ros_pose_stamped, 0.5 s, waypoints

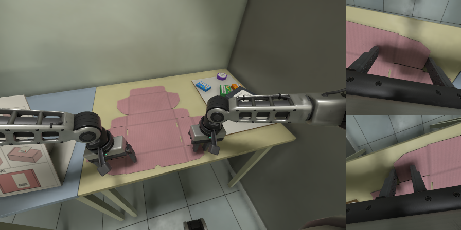R 376 -166 15, 0 10 -99, -1 99 10, 29. L 371 136 18, 1 -9 -100, -2 100 -9, 100. Base. Head -10 47. Camera 118 -14 503, 67 -12 -73, -18 -98 0
right_pose: {position: {x: 0.3756, y: -0.1659, z: 0.0146}, orientation: {x: -0.004, y: 0.999, z: 0.052, w: 0.002}}
right_gripper: {position: 0.0291}
left_pose: {position: {x: 0.3707, y: 0.1363, z: 0.0176}, orientation: {x: -0.008, y: 0.999, z: -0.047, w: 0.002}}
left_gripper: {position: 0.1003}
base: {forward: 0.0000, left: 0.0000, turn_left: 0.000}
head: {pan: -0.177, tilt: 0.821}

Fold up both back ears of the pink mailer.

right_pose: {position: {x: 0.4022, y: -0.2139, z: 0.0271}, orientation: {x: -0.005, y: 0.999, z: 0.054, w: 0.001}}
right_gripper: {position: 0.0290}
left_pose: {position: {x: 0.3982, y: 0.1748, z: 0.0314}, orientation: {x: -0.006, y: 0.999, z: -0.053, w: 0.003}}
left_gripper: {position: 0.1000}
base: {forward: -0.0002, left: 0.0000, turn_left: 0.000}
head: {pan: -0.178, tilt: 0.820}
